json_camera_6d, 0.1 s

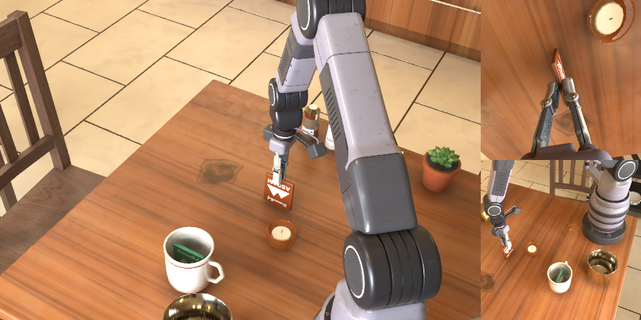R 78 30 1311, -4 75 66, -53 55 -65, 6. Camera 972, 4 -75 -66
{"arm": {"position": [0.078, 0.030, 1.311], "rotation": [0.850, 0.371, -0.373, -0.525, 0.551, -0.649], "gripper": 0.006}}

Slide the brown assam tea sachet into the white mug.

{"arm": {"position": [0.078, 0.028, 1.309], "rotation": [0.850, 0.371, -0.374, -0.526, 0.549, -0.650], "gripper": 0.007}}
